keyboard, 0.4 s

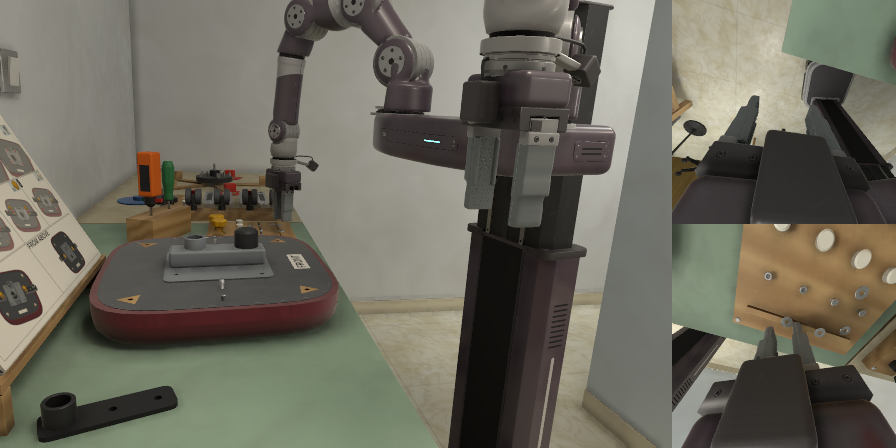R -130 293 1304, 0 100 -1, -67 1 74, 25. L 164 87 478, 0 100 0, -27 0 96, 68. Base. Camera 1156, 1 23 97, 100 -4 0

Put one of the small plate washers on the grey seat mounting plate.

R> a2 f1 w1
